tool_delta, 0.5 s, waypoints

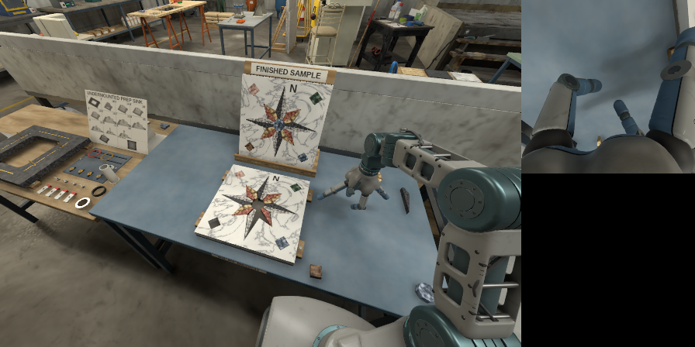R 344 619 444, 0 100 0, -1 0 100, 37, tips 0 -28 157, 124 0 138, 0 28 158, -124 0 138. Base. Camera 693, 0 73 68, 100 0 0

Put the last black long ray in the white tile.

R374521501499500434500t500500500i500500500m500501500r500500499 B500500500
